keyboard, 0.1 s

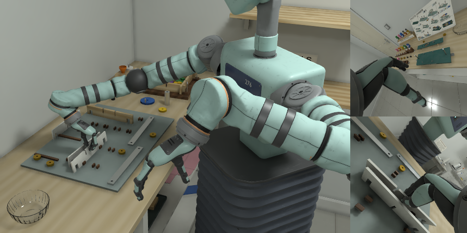R -305 779 1183, 0 100 0, 94 0 -35, 1, tips 13 30 104, 17 43 106, 4 44 105. L -16 467 576, 0 100 0, 91 0 42, 81, tips 13 10 103, 18 -89 104, 3 -90 105. Base. Camera 828, 1 48 88, 100 -2 0

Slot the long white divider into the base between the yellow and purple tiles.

R> r3 x1
